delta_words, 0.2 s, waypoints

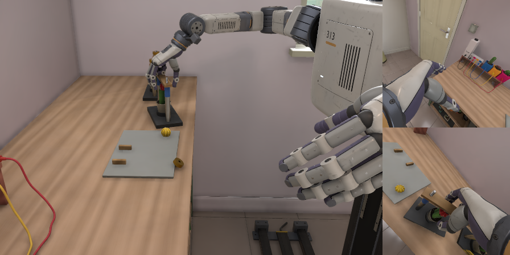R -93 387 1199, -1 100 0, -96 -1 -29, 54, tips 15 13 124, 23 82 126, 7 81 125, -10 40 66, -22 39 59. L 134 188 360, -66 62 43, 54 -1 84, 96, tips 15 12 123, 21 -106 124, 4 -106 125, -13 -107 122, -28 -104 102. Base. Camera 513, 0 42 91, 100 0 0

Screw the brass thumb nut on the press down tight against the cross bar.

R right 1 close 10t500506500i500495500m500495500r500500500l500500499 L right 0 B500500500
